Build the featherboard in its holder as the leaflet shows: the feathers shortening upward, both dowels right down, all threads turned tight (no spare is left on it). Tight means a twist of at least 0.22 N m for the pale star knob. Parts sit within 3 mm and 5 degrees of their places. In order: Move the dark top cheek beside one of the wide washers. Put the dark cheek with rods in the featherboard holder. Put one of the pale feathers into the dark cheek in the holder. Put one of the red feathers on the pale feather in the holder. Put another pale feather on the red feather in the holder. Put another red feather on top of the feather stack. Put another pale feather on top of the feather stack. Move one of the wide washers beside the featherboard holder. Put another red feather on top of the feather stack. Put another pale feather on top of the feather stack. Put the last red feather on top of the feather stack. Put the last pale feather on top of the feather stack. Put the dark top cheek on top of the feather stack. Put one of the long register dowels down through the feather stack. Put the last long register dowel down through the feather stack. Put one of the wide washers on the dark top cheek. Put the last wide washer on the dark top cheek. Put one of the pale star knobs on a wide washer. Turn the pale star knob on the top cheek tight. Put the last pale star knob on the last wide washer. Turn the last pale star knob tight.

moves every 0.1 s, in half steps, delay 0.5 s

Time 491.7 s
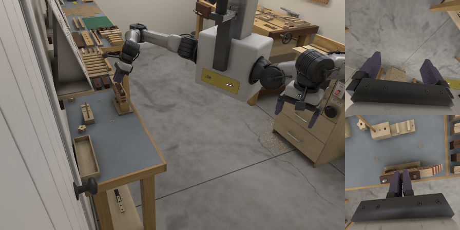C536 R432663541457588481461500592007e453629631 L598623411500600500425500566094e675587436

R500506500
R499510502
R499512502
R500514500
R500512500
R500510500
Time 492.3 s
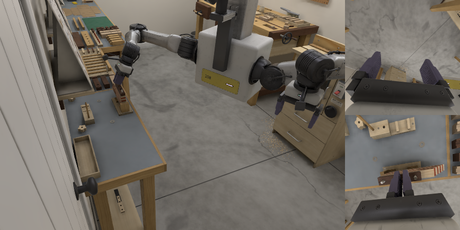C536 R432664541457588481461500592007e453629631 L598623411500600500425500566094e675587436

R500506500
hold
hold
R502500501
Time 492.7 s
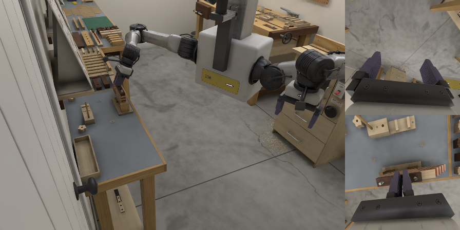C536 R432667541457588481461500592007e454629632 L598623411500600500425500566094e675587436

hold
hold
hold
R500500500500500500510
hold
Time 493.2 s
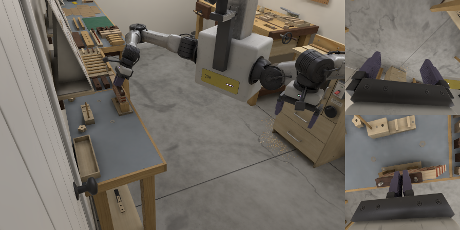C536 R432667541457588481461500592007e453629632 L598623411500600500425500566094e675587436

hold
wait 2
R500488500
R500468500501500498500
R495458492502500494500
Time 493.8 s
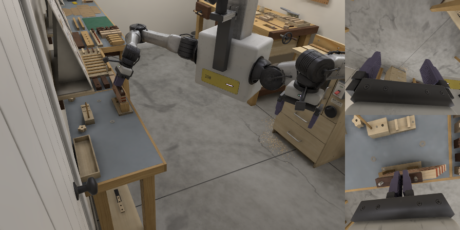C536 R432667541456588481461500592009e454629632 L598623411500600500425500566094e675587436

R488458480505500487500
R479468460506500483500
R472482440507500481500
R461500418509500482500
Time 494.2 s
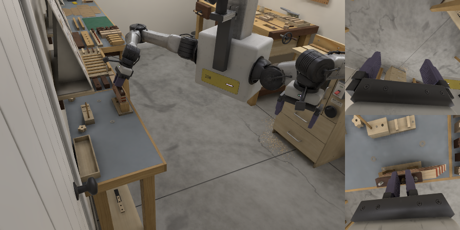C536 R432667541457588481461500592017e454629632 L598623411500600500425500566094e675587436

R450516401508500484500
R448526401506500485500e453462389
R453530411505500487500
R464526432504500491500
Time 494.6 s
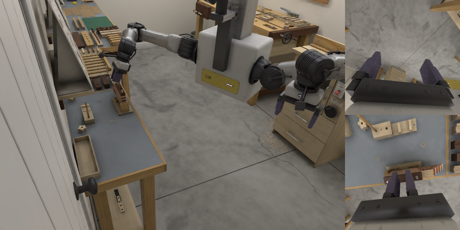C536 R430659538463592484461500592017e449626626 L598623411500600500425500566094e675587436

R476522452503500493500
R487512473
hold
hold
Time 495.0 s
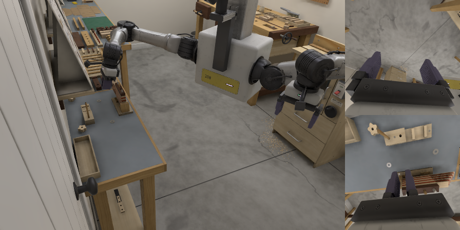C536 R421661519475596489461500592017e438618606 L598623411500600500425500566094e675587436

R499502502
hold
hold
hold
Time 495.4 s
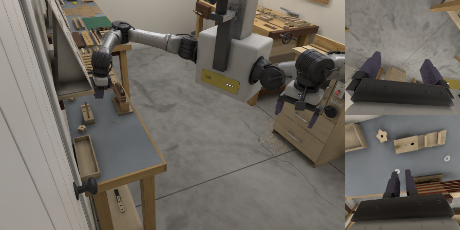C536 R415665508481598492461500592017e434615593 L598623411500600500425500566094e675587436

R472504489495500513505
R445508476487500527500
R434510470485500533500
R440510472486500531500
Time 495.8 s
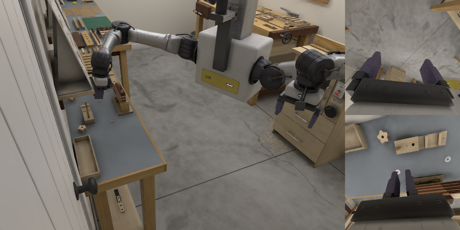C536 R415665508481598492461500592017e434616593 L598623411500600500425500566094e675587436

R452516479491500522500
R465522484495500513500
R482516491
hold
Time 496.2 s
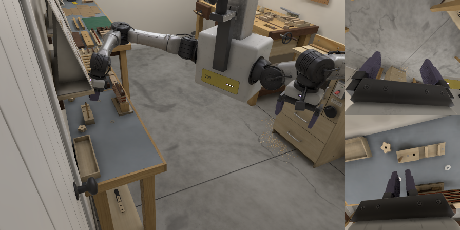C536 R408667505469594487461500592017e434616592 L598623411500600500425500566094e675587436

hold
R499500502500500500478
hold
hold
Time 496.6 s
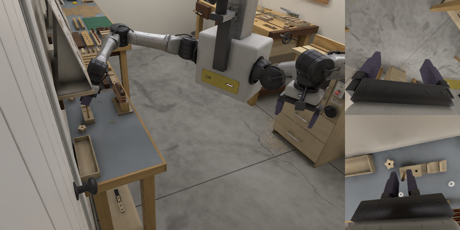C536 R400670501458589482461500592022e433618590 L598623411500600500425500566094e675587436

hold
hold
hold
R500496500
R500476500
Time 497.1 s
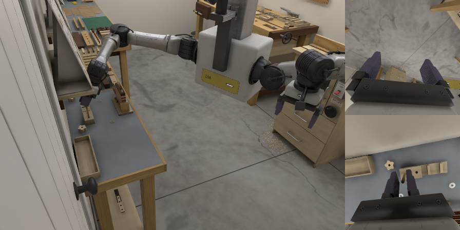C536 R399670501457588482461500592020e433619589 L598623411500600500425500566094e675587436

R500456500
R507450503e505478510
R517458511
R536458523
R553454535
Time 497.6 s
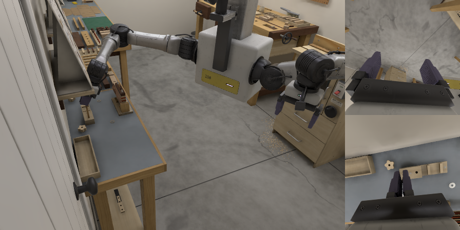C536 R399670501457588482461500592007e433619589 L598623411500600500425500566094e675587436

R570446546
R582438555
R582430560
R575426561
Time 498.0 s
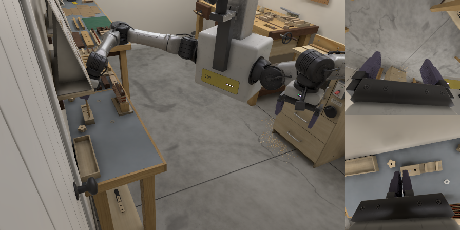C536 R400662502457588481461500592007e434615591 L598623411500600500425500566094e675587436

R559434559
R546446559
R540468558
R540488558
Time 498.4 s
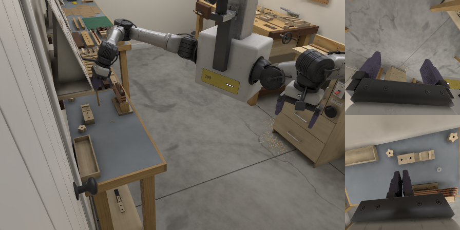C536 R411652509457588481461500592007e437614601 L598623411500600500425500566094e675587436

R538510551
R530522539
R517530524
R506530511
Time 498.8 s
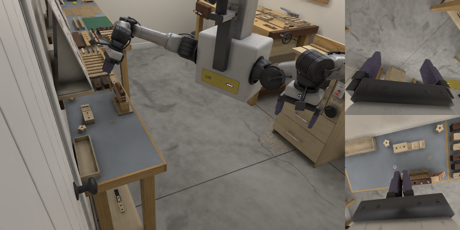C536 R426637523457588481461500592007e441614611 L598623411500600500425500566094e675587436

R503520503
hold
hold
hold
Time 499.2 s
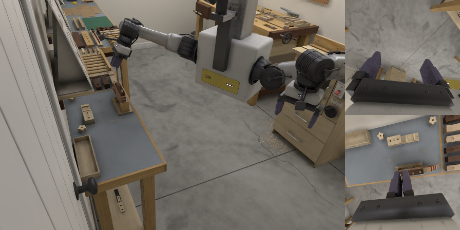C536 R434637533457588481461500592007e446619620 L598623411500600500425500566094e675587436

hold
hold
hold
R500506500
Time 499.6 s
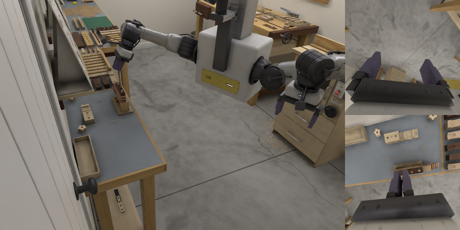C536 R435642535457588482461500592007e447621622 L598623411500600500425500566094e675587436

R500510500
R500510500
R500508500
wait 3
R500514500
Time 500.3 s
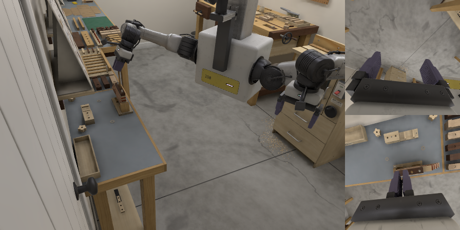C536 R435643535457588482461500592007e447621622 L598623411500600500425500566094e675587436

R500530500
R500542500
R500544500
R500542500
R500542500
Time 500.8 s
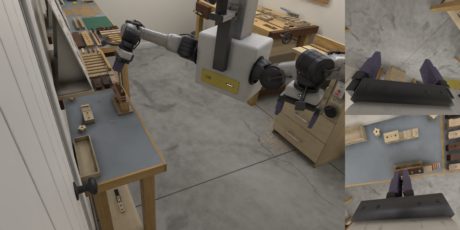C536 R435644535457588482461500592007e447622623 L598623411500600500425500566094e675587436

R500544500
R500542500
R500540500
R500534500
